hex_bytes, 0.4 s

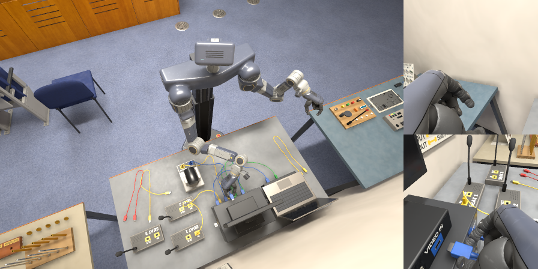R 175 1273 195, 24 79 -57, -92 0 -39, 8, tips 17 30 124, 16 61 126, 7 45 62, -10 43 56, -22 42 51. L 635 1001 606, 20 88 -42, -90 34 29, 19, tips 15 -23 124, 15 -71 126, 6 -44 74, -10 -40 66, -22 -39 60. Base. Camera 1477, 0 90 43, 100 0 0

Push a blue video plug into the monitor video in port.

81882383E7EA806817FFF800800800800800800800800800800800800800800800800800800800800800CD7800800800800800800800800800800800800800800800800800800
